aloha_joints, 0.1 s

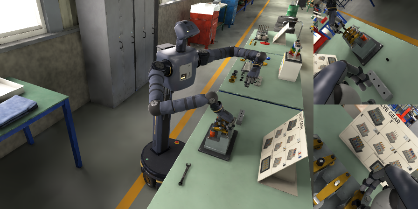R joints 66 41 -57 97 69 -72 7, 594 -142 1031, 0 0 -100, 76 65 0, 22, tips 10 29 124, 24 67 126, 6 66 125, -10 40 66, -21 39 60. L joints 82 85 -72 104 124 -81 -59, 420 370 1088, 0 0 -100, -21 98 0, 23, tips 15 -27 124, 24 -66 125, 6 -66 125, -9 -40 66, -21 -39 59. Torso joints 727. Base. Camera 1140 -1125 1823, -65 55 -53, 63 78 3
[1.437, 1.490, -1.258, 1.808, 2.156, -1.409, -1.035, 0.24, 0.015, -0.027, 0.124, 0.024, -0.066, 0.125, 0.006, -0.066, 0.125, -0.009, -0.040, 0.066, -0.021, -0.039, 0.059, 1.155, 0.714, -0.989, 1.693, 1.200, -1.251, 0.129, 0.23, 0.010, 0.029, 0.124, 0.024, 0.067, 0.126, 0.006, 0.066, 0.125, -0.010, 0.040, 0.066, -0.021, 0.039, 0.060, 0.727, 0.000, 0.000, 0.000]

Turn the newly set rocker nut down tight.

[1.437, 1.489, -1.258, 1.808, 2.156, -1.409, -1.035, 0.24, 0.015, -0.027, 0.124, 0.024, -0.066, 0.126, 0.006, -0.066, 0.125, -0.009, -0.040, 0.066, -0.021, -0.039, 0.059, 1.148, 0.724, -0.988, 1.726, 1.195, -1.256, 0.151, 0.27, 0.011, 0.026, 0.124, 0.023, 0.067, 0.126, 0.006, 0.066, 0.125, -0.010, 0.040, 0.066, -0.021, 0.039, 0.060, 0.727, 0.000, 0.000, 0.000]
